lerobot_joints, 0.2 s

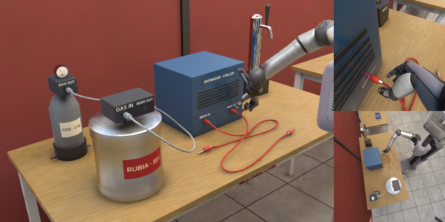R joints 106 34 39 86 75 46 -5, 606 -197 85, 54 37 -75, -8 -87 -49, 18, tips 12 19 104, 12 61 105, 6 36 61, -8 34 56. Torso joints 762. Base. Camera -375 964 749, 72 -56 -41, -62 -78 -4
{"j1.pos": 105.7, "j2.pos": 33.7, "j3.pos": 39.2, "j4.pos": 86.2, "j5.pos": 74.8, "j6.pos": 46.3, "j7.pos": -4.5, "grip.pos": 22, "thumb_x.pos": 12.4, "thumb_y.pos": 18.6, "thumb_z.pos": 104.3, "index_x.pos": 12.3, "index_y.pos": 61.2, "index_z.pos": 105.0, "middle_x.pos": 5.6, "middle_y.pos": 36.4, "middle_z.pos": 60.8, "ring_x.pos": -8.4, "ring_y.pos": 33.8, "ring_z.pos": 55.6, "t1.pos": 761.8, "forward.pos": 0.0, "left.pos": 0.0, "turn_left.pos": 0.0}

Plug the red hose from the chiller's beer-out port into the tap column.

{"j1.pos": 111.5, "j2.pos": 35.7, "j3.pos": 36.7, "j4.pos": 96.5, "j5.pos": 71.3, "j6.pos": 54.8, "j7.pos": 8.2, "grip.pos": 20, "thumb_x.pos": 12.3, "thumb_y.pos": 19.7, "thumb_z.pos": 104.1, "index_x.pos": 12.5, "index_y.pos": 59.5, "index_z.pos": 104.9, "middle_x.pos": 5.6, "middle_y.pos": 36.4, "middle_z.pos": 62.8, "ring_x.pos": -8.4, "ring_y.pos": 33.8, "ring_z.pos": 55.9, "t1.pos": 761.7, "forward.pos": -0.1, "left.pos": 0.0, "turn_left.pos": 0.0}
